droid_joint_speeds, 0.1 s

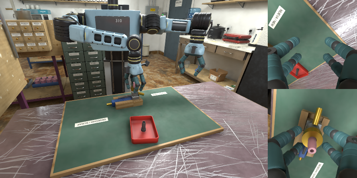R joints 88 -6 -98 83 -91 80 -127, 373 127 109, -1 2 -100, 81 59 0, 38, tips 19 -27 131, 19 28 131, -19 28 131, -19 -27 131. L joints 125 97 -117 123 91 -93 -94, 370 395 198, 7 -5 -100, 50 87 0, 45, tips 19 30 131, 19 -31 131, -19 -30 131, -19 30 131. Torso joints 682. Base. Camera 1004 107 435, -88 2 -47, 2 100 1

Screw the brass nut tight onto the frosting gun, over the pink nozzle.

[-0.03, 0.06, 0.03, 0.03, 0.01, -0.05, 0.07, 0.81, 0.000, 0.050, 0.000, 0.000, -0.060, 0.000, 0.000, -0.060, 0.000, 0.000, 0.000, 0.000, 0.00, 0.00, 0.00, 0.00, 0.00, 0.00, 0.00, 0.60, 0.000, 0.000, 0.000, 0.000, 0.000, 0.000, 0.000, 0.000, 0.000, 0.000, 0.000, 0.000, 0.000, 0.000, 0.000, 0.00]
